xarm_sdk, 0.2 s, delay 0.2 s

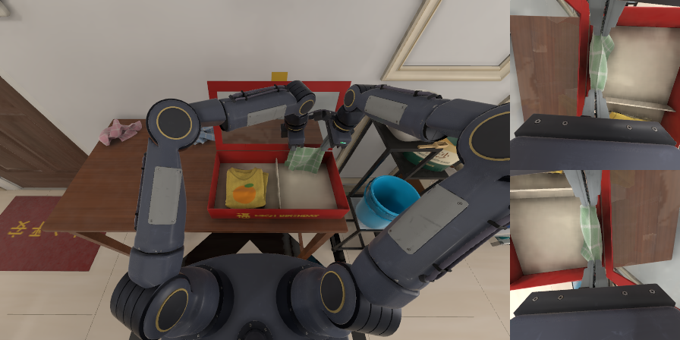R 518 -252 135, 14 12 -98, 99 0 14, 2. L 519 -139 135, 14 -12 -98, -99 1 -15, 2. Base. Head 0 54. Camera 47 -1 651, 58 0 -81, 0 -100 0
right.set_servo_cartesian([517.7, -252.4, 134.7, 171.8, -7.0, 90.8])
right.set_gripper_position(13)
left.set_servo_cartesian([518.6, -139.3, 135.4, -171.6, -6.7, -91.4])
left.set_gripper_position(14)
base.move(0.0, 0.0, 0.0)
head.move(0.1, 54.3)

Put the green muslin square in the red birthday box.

right.set_servo_cartesian([486.1, -252.4, 116.7, 170.1, -7.1, 90.8])
right.set_gripper_position(0)
left.set_servo_cartesian([486.8, -138.7, 117.1, -169.9, -6.6, -91.5])
left.set_gripper_position(0)
base.move(0.0, -0.1, 0.0)
